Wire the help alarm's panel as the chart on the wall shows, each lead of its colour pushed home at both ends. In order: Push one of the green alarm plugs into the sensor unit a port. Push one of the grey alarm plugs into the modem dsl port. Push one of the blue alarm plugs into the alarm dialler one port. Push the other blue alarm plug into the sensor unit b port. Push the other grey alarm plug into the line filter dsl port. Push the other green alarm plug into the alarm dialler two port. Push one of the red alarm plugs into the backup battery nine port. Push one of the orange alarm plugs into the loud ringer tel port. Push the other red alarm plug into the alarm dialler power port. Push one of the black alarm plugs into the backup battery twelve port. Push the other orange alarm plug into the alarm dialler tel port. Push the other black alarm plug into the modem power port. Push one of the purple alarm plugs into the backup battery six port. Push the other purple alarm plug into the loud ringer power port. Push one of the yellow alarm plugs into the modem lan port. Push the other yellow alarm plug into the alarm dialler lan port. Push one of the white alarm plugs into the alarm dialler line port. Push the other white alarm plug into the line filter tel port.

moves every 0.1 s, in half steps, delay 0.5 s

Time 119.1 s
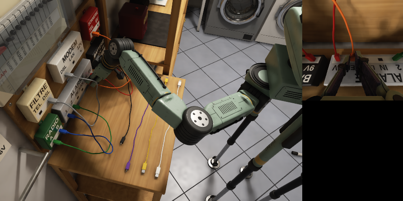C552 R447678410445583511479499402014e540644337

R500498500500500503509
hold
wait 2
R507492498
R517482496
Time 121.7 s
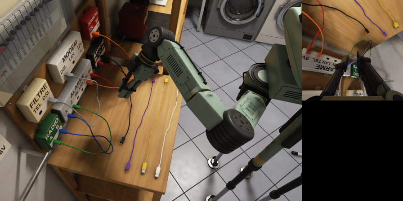C552 R483666383450582471550499413023e560628324

R499552479500474500500
R499532489500486500500
R500514497
R500504500
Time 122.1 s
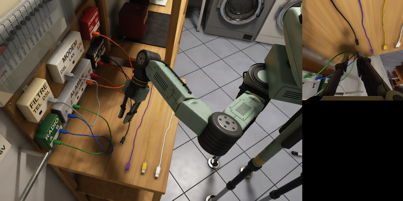C552 R485690370469582452583499445023e555634325

hold
hold
hold
hold
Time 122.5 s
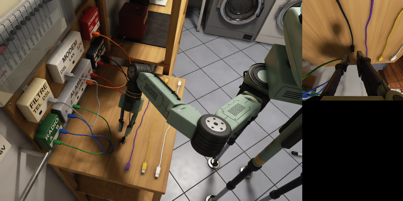C552 R485703365480582446593499464023e551639327

hold
R498512496
R496524492
R496534492502500501500
R497536495e498516496
R500530497e497508500
R500518500
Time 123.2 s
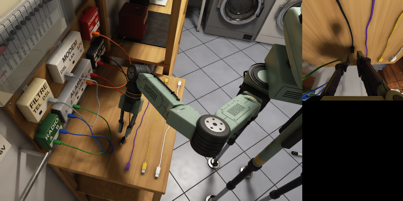C552 R485703365480582446593499464023e551640327

R500508500
R500502500500500500477
hold
hold
